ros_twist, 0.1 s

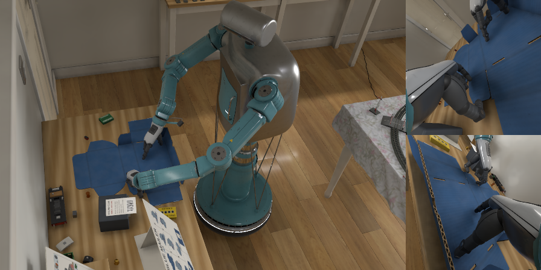R 494 62 13, 3 0 -100, 81 58 2, 71, tips 15 -13 123, 15 103 124, 6 43 74. L 610 250 2, 10 -5 -99, -34 94 -8, 36, tips 14 -11 110, 16 -80 110, 6 -43 74. Base. Camera 744 1348 1453, -25 -66 -71, -96 29 7

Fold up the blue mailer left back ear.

right_twist: {linear: {x: 0.000, y: 0.000, z: 0.000}, angular: {x: 0.00, y: 0.00, z: 0.00}}
right_gripper: {position: 0.056}
right_thumb: {thumb_x: 0.000, thumb_y: 0.000, thumb_z: 0.000}
right_index: {index_x: 0.000, index_y: 0.000, index_z: 0.000}
right_middle: {middle_x: 0.000, middle_y: 0.000, middle_z: 0.000}
left_twist: {linear: {x: 0.000, y: 0.000, z: 0.000}, angular: {x: 0.00, y: 0.00, z: 0.00}}
left_gripper: {position: 0.020}
left_thumb: {thumb_x: 0.013, thumb_y: -0.026, thumb_z: -0.018}
left_index: {index_x: 0.000, index_y: 0.000, index_z: 0.000}
left_middle: {middle_x: 0.000, middle_y: 0.000, middle_z: 0.000}
cmd_vel: {linear: {x: 0.000, y: 0.000}, angular: {z: 0.00}}
